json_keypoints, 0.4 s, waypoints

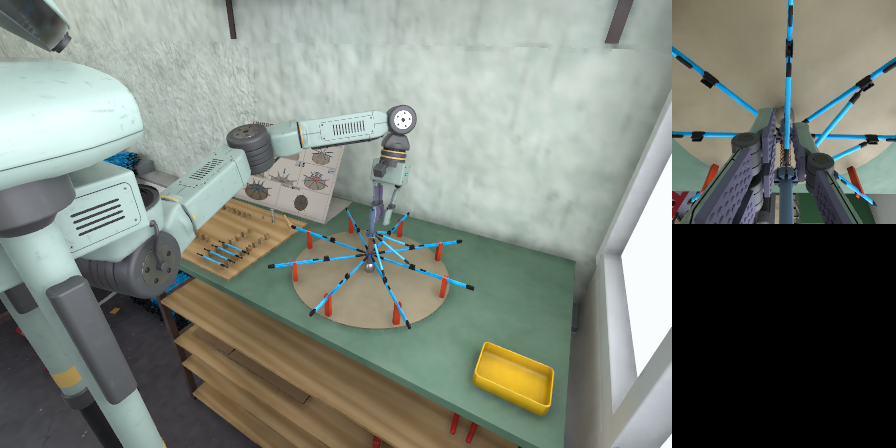R 750 -201 132, -28 -1 -96, 2 -100 0, 14. Base. Camera 25 -530 562, 73 48 -50, 54 -84 -1
{"arm": {"points": [782.8, -200.0, 247.5, 749.1, -183.8, 132.2, 750.0, -217.8, 132.2]}, "base": [0.0, 0.0, 0.000]}

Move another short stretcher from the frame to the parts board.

{"arm": {"points": [784.4, -204.1, 241.1, 751.8, -187.6, 125.5, 752.1, -221.6, 125.6]}}
